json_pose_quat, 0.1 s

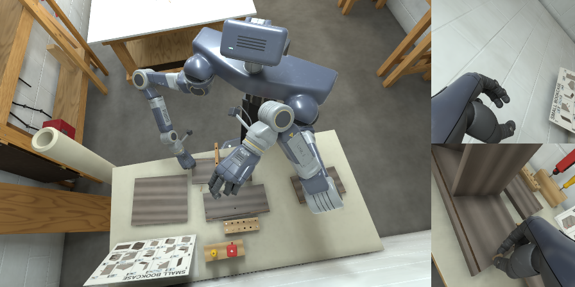R 328 -193 823, 0 1 -100, 36 93 1, 0, tips 15 38 125, 16 57 126, 7 45 64, -10 42 58, -22 41 52. L 462 115 1424, 51 0 -86, -83 28 -49, 30, tips 15 -25 124, 24 -69 125, 6 -69 125, -10 -40 66, -22 -39 59. Base. Camera 560 205 2031, -31 -26 -91, -49 87 -8
{"right": {"position": [0.328, -0.193, 0.823], "rotation": [0.003, -0.185, -0.983, -0.006], "gripper": 0.000, "thumb": [0.015, 0.038, 0.125], "index": [0.016, 0.057, 0.126], "middle": [0.007, 0.045, 0.064], "ring": [-0.010, 0.042, 0.058], "little": [-0.022, 0.041, 0.052]}, "left": {"position": [0.462, 0.115, 1.424], "rotation": [0.211, -0.578, 0.773, -0.157], "gripper": 0.030, "thumb": [0.015, -0.025, 0.124], "index": [0.024, -0.069, 0.125], "middle": [0.006, -0.069, 0.125], "ring": [-0.010, -0.040, 0.066], "little": [-0.022, -0.039, 0.059]}, "base": [0.000, 0.000, 0.000]}

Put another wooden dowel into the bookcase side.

{"right": {"position": [0.328, -0.193, 0.822], "thumb": [0.015, 0.037, 0.125], "index": [0.016, 0.059, 0.126], "middle": [0.007, 0.044, 0.065], "ring": [-0.010, 0.042, 0.057], "little": [-0.021, 0.040, 0.052]}, "left": {"position": [0.462, 0.114, 1.424], "rotation": [0.211, -0.578, 0.772, -0.158], "index": [0.024, -0.070, 0.126], "middle": [0.006, -0.070, 0.126], "ring": [-0.010, -0.040, 0.067], "little": [-0.021, -0.039, 0.059]}}
